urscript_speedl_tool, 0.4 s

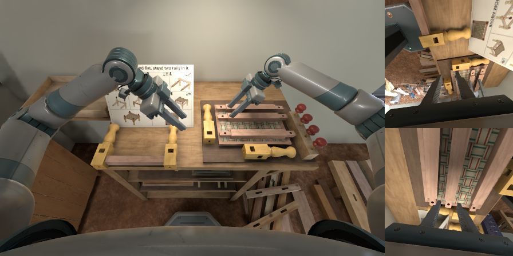R 186 542 488, -43 91 0, 0 0 -100, 50. L -37 440 342, 54 84 -1, 1 0 100, 43. Base. Head 0 54. Camera 651, 0 82 58, 100 0 0

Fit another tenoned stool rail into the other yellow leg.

speedl(in_tool([0.213, 0.000, -0.135, 0.00, 0.00, 0.00]), a=5) # right
rq_move(156) # right
speedl(in_tool([-0.001, 0.000, 0.000, 0.00, 0.00, 0.00]), a=5) # left
rq_move(168) # left
set_base([0.000, 0.000, 0.000])
set_head([0.00, 0.00])
